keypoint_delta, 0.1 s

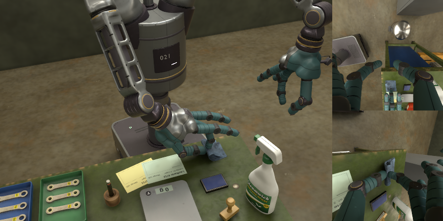R 98 920 905, 63 76 17, 73 -65 19, 0, tips 0 -17 231, 37 124 232, 0 11 231, -37 125 232. L 427 824 1027, -13 99 -6, 26 -3 -96, 38, tips 0 34 232, 37 -164 207, 0 -32 234, -37 -164 207. Camera 966, -3 63 78, 100 5 0

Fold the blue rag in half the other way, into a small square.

R496502498500500500500500500t500520491i500500500m500474487r500501499 L500500500501500496499500504t500500500i500500500m500501500r500500501
